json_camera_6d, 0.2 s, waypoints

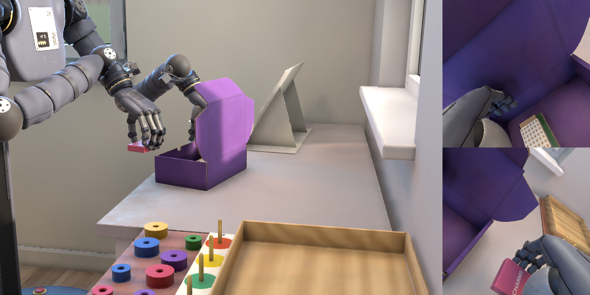R -185 -13 1348, -1 97 23, 89 11 -43, 46, tips 15 15 124, 21 77 125, 4 76 126, -13 76 121, -27 72 109. L -37 -25 1544, -1 97 22, -89 -11 45, 90, tips 15 6 125, 21 -98 125, 4 -100 125, -13 -100 122, -28 -100 105. Base. Camera 436, 0 -97 -24
{"right": {"position": [-0.185, -0.013, 1.348], "rotation": [0.448, -0.206, 0.870, 0.894, 0.110, -0.434], "gripper": 0.046, "thumb": [0.015, 0.015, 0.124], "index": [0.021, 0.077, 0.125], "middle": [0.004, 0.076, 0.126], "ring": [-0.013, 0.076, 0.121], "little": [-0.027, 0.072, 0.109]}, "left": {"position": [-0.037, -0.025, 1.544], "rotation": [-0.459, 0.196, -0.866, -0.888, -0.111, 0.446], "gripper": 0.090, "thumb": [0.015, 0.006, 0.125], "index": [0.021, -0.098, 0.125], "middle": [0.004, -0.100, 0.125], "ring": [-0.013, -0.100, 0.122], "little": [-0.028, -0.100, 0.105]}, "base": [0.000, 0.000, 0.000]}

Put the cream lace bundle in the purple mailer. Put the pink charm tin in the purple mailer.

{"right": {"position": [-0.143, -0.015, 1.402], "rotation": [0.448, -0.212, 0.868, 0.894, 0.111, -0.434], "gripper": 0.032, "thumb": [0.016, 0.030, 0.122], "index": [0.021, 0.068, 0.124], "middle": [0.004, 0.071, 0.124], "ring": [-0.013, 0.075, 0.122], "little": [-0.027, 0.072, 0.109]}, "left": {"position": [-0.006, -0.078, 1.594], "rotation": [-0.448, -0.003, -0.894, -0.889, -0.109, 0.446], "gripper": 0.064, "thumb": [0.015, -0.008, 0.124], "index": [0.021, -0.086, 0.125], "middle": [0.004, -0.085, 0.125], "ring": [-0.012, -0.084, 0.122], "little": [-0.028, -0.088, 0.109]}, "base": [0.000, 0.000, -0.001]}
